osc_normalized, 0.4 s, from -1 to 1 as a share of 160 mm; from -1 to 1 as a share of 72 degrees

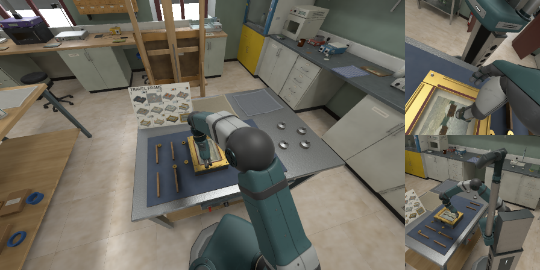R 320 406 132, 30 -5 -95, -77 -60 -21, 67, tips 15 7 125, 24 87 125, 6 91 125. Base. Head 36 51. Camera 1 217 777, 51 37 -78, 59 -81 0

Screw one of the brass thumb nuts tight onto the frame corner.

[0.046, 0.289, -0.013, 0.092, -0.206, -0.361, 0.09, 0.000, 0.038, 0.001, 0.000, -0.047, -0.001, 0.000, -0.049, 0.000, 0.000, 0.000, 0.000, 0.000, 0.000]
